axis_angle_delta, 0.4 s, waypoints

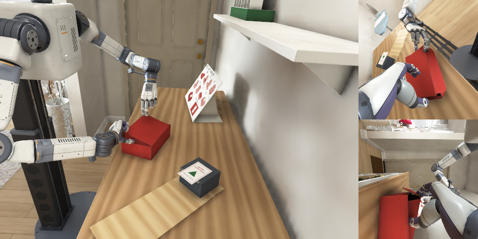R 360 -52 919, 58 62 -52, -51 78 37, 68, tips 13 6 124, 23 89 126, 7 89 125, -10 40 66, -21 39 59. L 422 111 978, 1 17 -98, 3 98 17, 69, tips 15 -5 125, 24 -89 125, 7 -90 126, -10 -40 66, -22 -39 60. Camera 574 -954 1485, 2 89 -46, 100 1 6

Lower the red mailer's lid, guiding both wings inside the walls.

right position: 1.2 -1.2 3.1; rotation: -0.04 0.83 -0.55 0.9; gripper: 7.0; thumb: 0.4 -0.3 0.0; index: 0.0 -0.3 0.0; middle: -0.1 0.0 0.0; ring: 0.0 0.0 0.0; little: 0.1 0.0 0.0
left position: 1.4 0.0 0.2; rotation: 0.00 0.00 -1.00 6.8; gripper: 6.9; thumb: 0.0 0.0 0.0; index: -0.1 -0.1 0.0; middle: 0.0 0.0 -0.1; ring: 0.0 0.0 0.1; little: 0.0 0.0 0.0
